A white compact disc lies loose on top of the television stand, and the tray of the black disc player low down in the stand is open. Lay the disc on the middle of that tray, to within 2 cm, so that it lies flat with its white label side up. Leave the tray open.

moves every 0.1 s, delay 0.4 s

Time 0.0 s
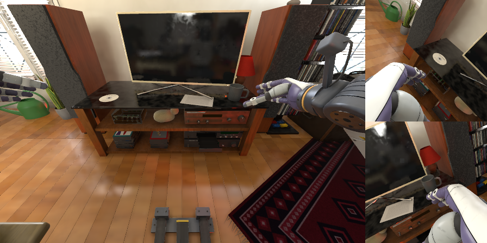C535 R557542346439551561565488575096t515488623i521606624m504606625r487607622l472604602e627577277 L411526327554551567583484446096t515512623i521394624m504394625r487393622l472396602e359556244 E498535

hold
B504500498
B515500492
B529499485
B543499478
B553500472
B559501469
B562503467
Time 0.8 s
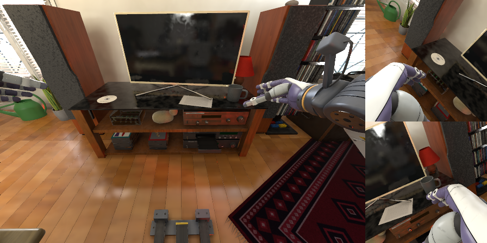C535 R559541349440551562566488574096t515488623i521606624m504606625r487607622l472604602e628577279 L413526332555551567582484445096t515512623i521394624m504394625r487393622l472396602e360556250 E498535

B560504468
B554504471
B545505476
B533505482
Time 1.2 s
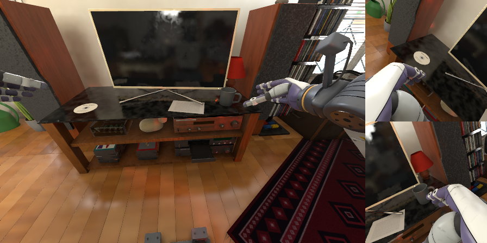C535 R558541350441551562567488573096t515488623i521606624m504606625r487607622l472604602e627577280 L412526335555551566582484444096t515512623i521394624m504394625r487393622l472396602e358555253 E498535

B519503489
hold
hold
hold
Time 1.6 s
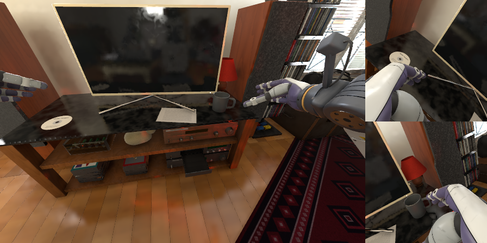C535 R558538348440551561566488575096t515488623i521606624m504606625r487607622l472604602e628574278 L413523330554551567582484446096t515512623i521394624m504394625r487393622l472396602e360552247 E498535

hold
hold
E501500
E514505
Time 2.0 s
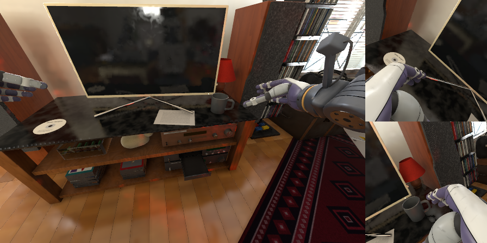C535 R557542344439551561565488575096t515488623i521606624m504606625r487607622l472604602e627578275 L411526325554551567583484446096t515512623i521394624m504394625r487393622l472396602e359556243 E498535

E541513
E571523
E589529
E584527
E558519
hold
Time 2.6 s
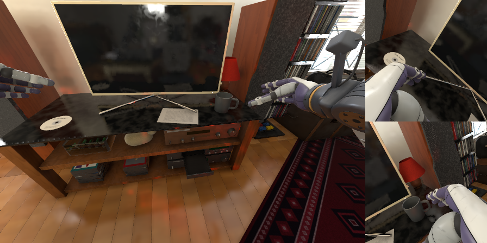C536 R555538346440551562566488574096t515488623i521606624m504606625r487607622l472604602e624574276 L409523329555551567582484445096t515512623i521394624m504394625r487393622l472396602e355552247 E504537

hold
hold
hold
hold
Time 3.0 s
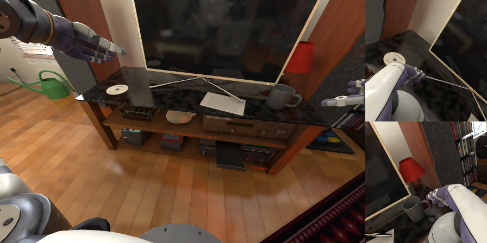C542 R593540319465551579588488547096t515488623i521606624m504606625r487607622l472604602e634575229 L450524353574551544558484420096t515512623i521394624m504394625r487393622l472396602e372554294 E521542

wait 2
Lr500501500
Li501500500m501500500r500518501l500505503
Li502500500r501547490l503533506
Lm502500500r502563461l507560489
Li502500500r502545449l507558460
Lr501519457l502530455
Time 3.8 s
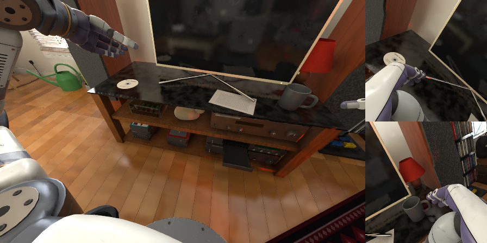C543 R601537312470551581590488541096t515488623i521606624m504606625r487607622l472604602e636573220 L461522355577551539553484417096t515512623i521394624m504394625r487394622l472396602e379552301 E524543

Ll501506471
Lr501500494
Lt500496501i500506501m500505500r501500497l501500495
L496503504499498501500t500488501i500515501m500512500
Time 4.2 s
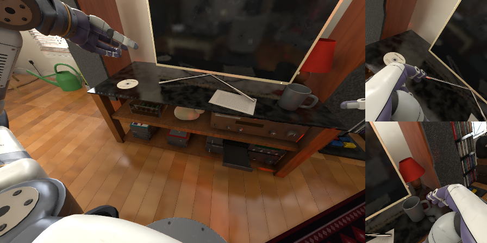C543 R601537312470551581590488541096t515488623i521606624m504606625r487607622l472604602e636573220 L461522355577551539553484417096t515512623i523395624m506394625r489458587l478455592e379552301 E524543

L491507510497496503500t500489501i500514501m500512500r500500499
L483513518495494506500t500487500i500511500m500512500
L478518524493492508500t500488500i500511500m500512500
L472523530491489510500t500487500i500511500m500512500
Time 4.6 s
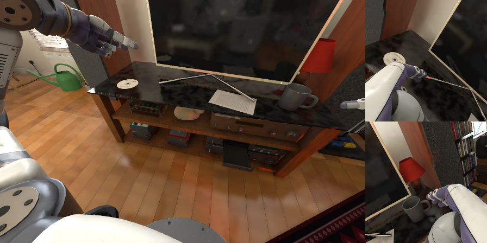C543 R601537312470551581590488541096t515488623i521606624m504606625r487607622l472604602e636573220 L461522355577551539553484417096t515510624i524399625m506397625r490460567l479461561e379552301 E524543

L470526534490488511500t500496500i500500499m500501500
L467528537490487512500t500487499i499504499m500505499r500500499l500499499
L467529537491486512500t500499500i500501500m500501500r499500500l500499500
L467530536493486511500t500489499i500509500m500508499r500500499l500500499
